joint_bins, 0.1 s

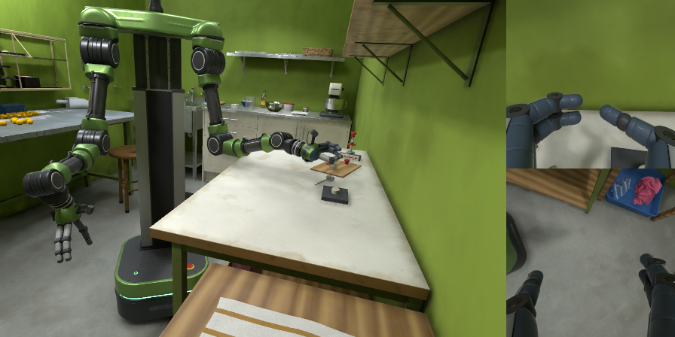R joints 10 18 72 14 -115 -1, 564 -247 685, 29 20 -94, 95 -21 24, 126, tips 0 -75 146, 12 74 147, -12 74 147. L joints 35 9 100 10 -28 72, 576 658 992, 34 94 -1, 92 -33 -21, 20, tips 0 20 130, 12 -18 131, -12 -18 130. Torso joints 556. Base. Camera 1463 39 1236, -91 28 -30, 28 96 7

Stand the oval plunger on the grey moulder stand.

128 128 128 128 128 128 255 128 128 128 128 128 128 128 128 128 133 125 132 140 115 107 43 128 128 128 128 128 128 128 128 128 128 128 128 128
